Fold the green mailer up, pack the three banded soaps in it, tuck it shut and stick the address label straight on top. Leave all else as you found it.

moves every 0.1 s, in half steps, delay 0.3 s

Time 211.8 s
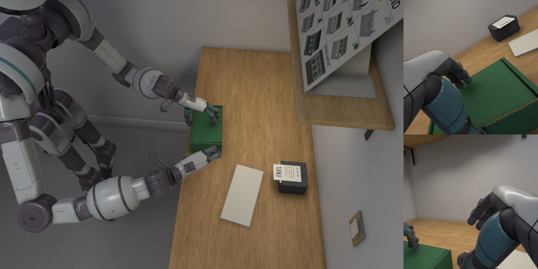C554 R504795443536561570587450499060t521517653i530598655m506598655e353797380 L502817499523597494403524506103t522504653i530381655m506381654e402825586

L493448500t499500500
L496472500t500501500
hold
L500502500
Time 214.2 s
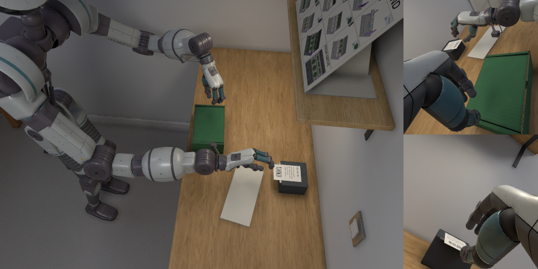C554 R567811437581558494558419494034t521531653i530586654m506585655e394814445 L513801522501600491443507582022t521464653i530422654m506421654e426799618

Lt500496499i500502500m500502500
Lt499506502i500495502m500498501
R509508499 Li500497501m500499500
R523522496
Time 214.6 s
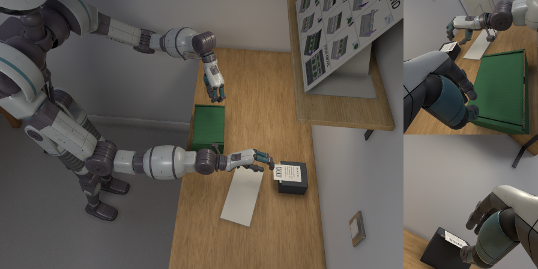C554 R567812437581558492557418494034t521531653i530586654m506585655e394814448 L514801523500600492448507585010t522456651i530427653m506424653e427798618

R535528493
R538522494
R536512495
R535504496
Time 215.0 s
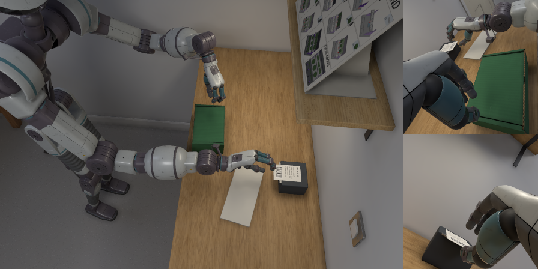C554 R569814437581558492557418494034t521531653i530586654m506585655e396813448 L514801523500600492448507585018t521461653i530423654m506422654e427798618

R527500498
R513500499
hold
hold
